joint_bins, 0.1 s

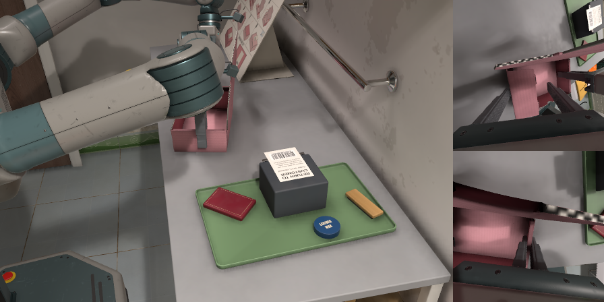R joints 108 15 -106 99 -75 76 -78, 566 0 772, 0 0 -100, -37 -93 0, 9. L joints 105 41 -104 84 128 -78 17, 640 184 829, -17 -44 -88, -32 -82 47, 100. Torso joints 472. Base. Camera 364 -959 1412, 22 79 -57, 96 -29 -4

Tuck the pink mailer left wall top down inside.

128 128 128 128 128 128 128 0 125 129 131 125 132 127 123 120 128 128 128 128
